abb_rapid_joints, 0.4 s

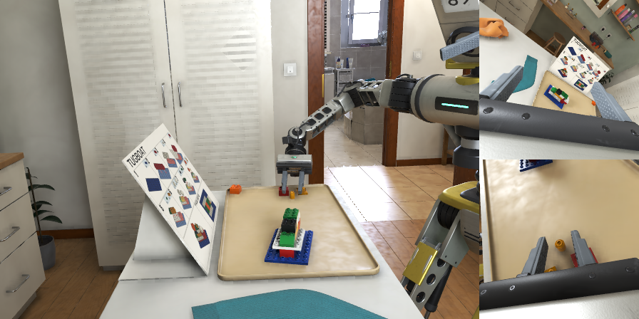R joints 101 104 -128 109 -42 41 -85, 352 -363 834, 46 64 -61, 81 -58 0, 39. L joints 32 89 22 139 -83 64 61, 360 232 1216, 84 -41 -36, -25 -87 42, 110. Torso joints 358. Base. Camera 935 713 1263, -35 -90 -26, -93 37 -5
T_ROB_R: MoveAbsJ [100.9,103.8,-128.2,108.7,-41.9,40.8,-85.1], vmax, fine, tool0;
T_ROB_R: g_MoveTo 38.8;
T_ROB_L: MoveAbsJ [31.6,89.2,21.5,138.7,-83.3,63.5,60.6], vmax, fine, tool0;
T_ROB_L: g_MoveTo 110.0;
Set_torso [357.9];
Set_base [0.0,0.0,0.0];

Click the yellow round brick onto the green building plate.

T_ROB_R: MoveAbsJ [97.8,103.1,-126.0,108.6,-40.4,40.1,-86.3], vmax, fine, tool0;
T_ROB_L: MoveAbsJ [31.6,89.5,21.5,138.5,-83.1,63.3,60.6], vmax, fine, tool0;
